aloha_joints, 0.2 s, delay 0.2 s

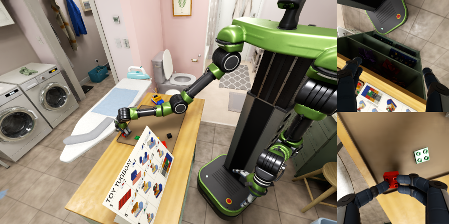R joints 20 42 53 -31 -67 -129, 698 -506 50, 1 -3 -100, -40 92 -3, 14, tips 0 -16 130, 12 15 131, -12 16 131. L joints 6 -16 142 -9 -101 -128, 360 211 105, 4 -40 -92, 56 77 -31, 126, tips 0 75 145, 12 -74 147, -12 -74 147. Torso joints 641. Base. Camera 787 325 880, -37 -66 -65, -84 54 -6
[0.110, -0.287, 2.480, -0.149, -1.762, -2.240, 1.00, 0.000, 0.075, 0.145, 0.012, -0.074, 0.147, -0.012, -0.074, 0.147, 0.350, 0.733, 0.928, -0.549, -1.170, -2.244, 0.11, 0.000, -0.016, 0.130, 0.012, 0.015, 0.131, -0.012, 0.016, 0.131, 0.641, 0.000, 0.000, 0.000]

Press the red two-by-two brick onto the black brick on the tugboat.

[0.110, -0.288, 2.481, -0.149, -1.762, -2.239, 1.00, 0.000, 0.075, 0.145, 0.012, -0.074, 0.147, -0.012, -0.074, 0.147, 0.371, 0.694, 1.062, -0.531, -1.249, -2.287, 0.00, 0.000, -0.007, 0.125, 0.012, 0.009, 0.127, -0.012, 0.009, 0.127, 0.641, 0.000, 0.000, 0.000]
